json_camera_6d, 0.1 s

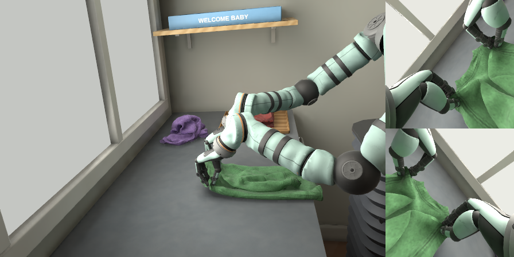R 72 102 1117, 3 95 32, -100 3 3, 0, tips 13 27 104, 17 38 104, 4 36 104. L 44 151 986, 4 94 34, 93 9 -35, 1, tips 12 -25 104, 18 -38 104, 5 -38 105. Base. Camera 1290, -9 -94 -32
{"right": {"position": [0.072, 0.102, 1.117], "rotation": [-0.022, 0.324, -0.946, -0.999, 0.025, 0.032], "gripper": 0.000, "thumb": [0.013, 0.027, 0.104], "index": [0.017, 0.038, 0.104], "middle": [0.004, 0.036, 0.104]}, "left": {"position": [0.044, 0.151, 0.986], "rotation": [0.361, -0.332, 0.872, 0.932, 0.087, -0.353], "gripper": 0.001, "thumb": [0.012, -0.025, 0.104], "index": [0.018, -0.038, 0.104], "middle": [0.005, -0.038, 0.105]}, "base": [0.000, 0.000, 0.000]}

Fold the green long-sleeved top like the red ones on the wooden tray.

{"right": {"position": [0.072, 0.100, 1.116], "rotation": [-0.021, 0.329, -0.944, -0.999, 0.015, 0.028], "gripper": 0.000, "thumb": [0.015, 0.046, 0.097], "index": [0.016, 0.026, 0.098], "middle": [0.004, 0.031, 0.101]}, "left": {"position": [0.045, 0.149, 0.985], "rotation": [0.361, -0.332, 0.872, 0.932, 0.087, -0.352], "gripper": 0.000, "thumb": [0.015, -0.046, 0.097], "index": [0.016, -0.027, 0.098], "middle": [0.004, -0.031, 0.101]}, "base": [0.000, 0.000, 0.000]}
